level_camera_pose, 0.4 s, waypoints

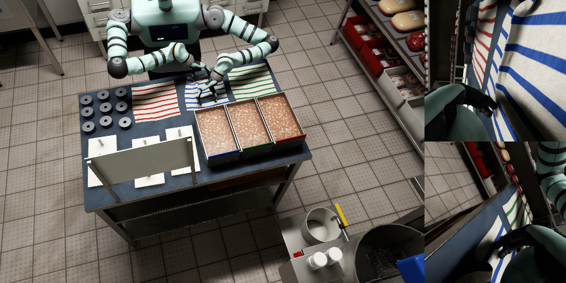R -54 1213 1077, 10 95 -29, 97 -3 25, 63, tips 10 4 104, 18 83 105, 4 77 105. L -19 1215 929, 9 83 -55, 97 6 25, 64, tips 8 -1 104, 17 -79 105, 3 -77 105. Base. Camera 2075, 0 87 50, 100 0 0
R486803519510595471597497525063t500500500i500500500m500500500 L495804482509583445597506525064t500500500i500500500m500500500 B500500500

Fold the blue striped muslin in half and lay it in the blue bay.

R486804519511595471597497525055t503507500i499488501m500496499 L495805482509584446597505525058t505494501i501508501m500503500
